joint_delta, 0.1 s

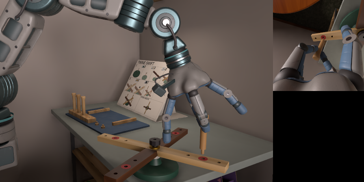R joints 84 -43 26 85 0 46 -88, 472 -514 160, 29 -26 -92, 69 72 1, 10, tips 0 -14 157, 98 0 155, 0 15 156, -97 0 155. Torso joints 541. Camera -59 -867 353, 65 74 -17, 75 -66 -1

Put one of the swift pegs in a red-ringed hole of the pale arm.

R500499502502503495497490t500516491i500500500m500475483r499500500
